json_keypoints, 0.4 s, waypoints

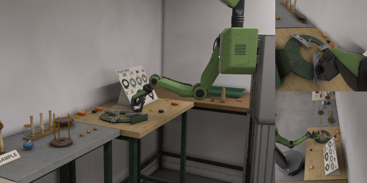R 599 -201 41, 0 0 -100, 99 -14 0, 11, tips 4 29 125, 27 66 126, 6 44 69, -10 42 61. Base. Camera 377 1797 537, 11 -98 -18, -99 -11 1
{"arm": {"points": [598.9, -201.6, 161.2, 583.7, -199.2, 41.2, 614.0, -203.5, 41.2], "thumb": [3.7, 29.3, 124.9], "index": [27.1, 65.5, 126.0], "middle": [6.4, 44.4, 69.3], "ring": [-10.1, 42.2, 61.0]}, "base": [0.0, 0.0, 0.000]}

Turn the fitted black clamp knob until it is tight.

{"arm": {"points": [598.0, -201.4, 161.1, 587.7, -199.9, 41.1, 608.3, -203.0, 41.1], "thumb": [19.1, 41.9, 119.9], "index": [17.9, 52.1, 120.9], "middle": [6.3, 44.4, 69.4], "ring": [-10.1, 42.1, 60.3]}}
